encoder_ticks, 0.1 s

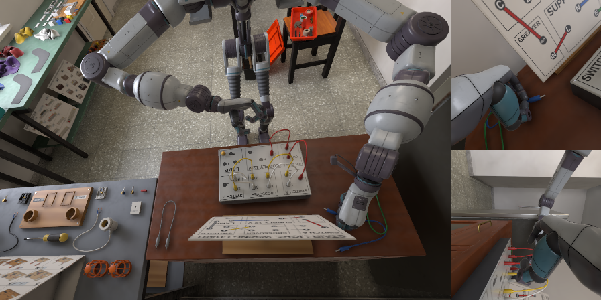R joints 86 61 -86 132 52 -7 -47, 565 1 127, 73 49 -48, -42 87 25, 28, tips 24 25 133, 24 92 135, 9 54 93. L joints 95 46 -83 80 64 -46 21, 887 254 0, 0 1 -100, -94 33 0, 0, tips 24 -45 133, 28 -65 135, 9 -55 86. Torso joints 463. Base. Camera 1030 -27 799, -49 -12 -86, 3 99 -16
3024,2741,1069,3548,2642,1964,1518,28,24,25,133,24,92,135,9,54,93,3132,2568,1108,2961,2780,1526,2289,0,24,-45,133,28,-65,135,9,-55,86,463,0,0,2048

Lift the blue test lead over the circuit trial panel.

3024,2741,1069,3548,2642,1964,1518,28,25,25,134,24,92,135,9,54,93,3133,2569,1108,2964,2779,1525,2291,8,24,-38,133,26,-79,136,9,-55,89,463,0,0,2048
